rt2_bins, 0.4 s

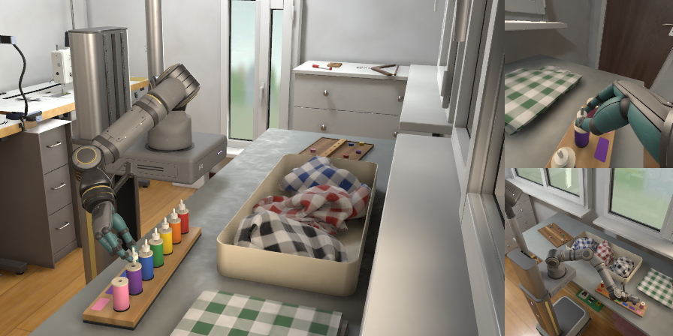R 260 -587 103, 65 6 -76, 11 -99 1, 3, tips 14 28 104, 13 52 105, 6 37 54. Base. Camera 733 -1362 580, -28 91 -32, 95 30 2

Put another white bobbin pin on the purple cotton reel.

0 128 128 126 128 128 128 255 128 129 128 128 128 128 128 129 127 128 128 128
